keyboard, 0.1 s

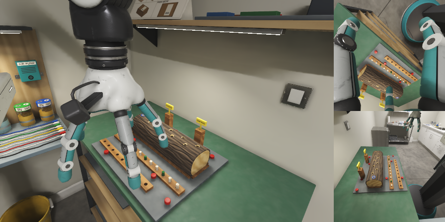R -86 204 264, 0 100 0, -52 0 85, 158, tips 0 -90 147, 85 -28 147, 53 73 147, -53 73 147, -85 -28 147. Base. Camera 561, 2 43 90, 100 -4 0

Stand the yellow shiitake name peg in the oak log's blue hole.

> f4
